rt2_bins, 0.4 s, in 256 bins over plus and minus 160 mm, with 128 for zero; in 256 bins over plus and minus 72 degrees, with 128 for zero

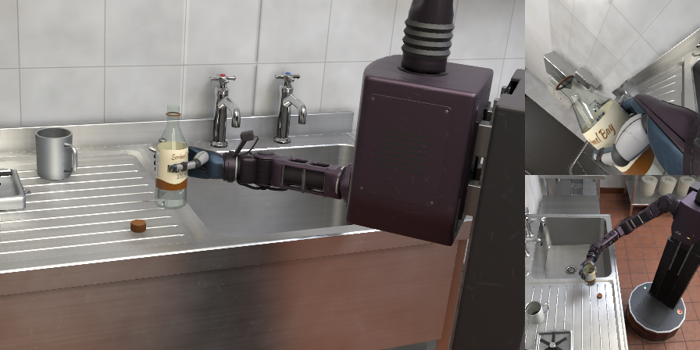R 580 -270 1013, 46 89 0, 89 -46 0, 50, tips 14 7 104, 17 70 105, 3 69 105, -11 71 102, -23 73 92. Camera -148 1096 1584, 33 -87 -35, -92 -38 8

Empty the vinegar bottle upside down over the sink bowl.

0 128 128 134 128 128 128 144 127 128 128 128 128 128 128 128 128 128 128 128 128 128 128
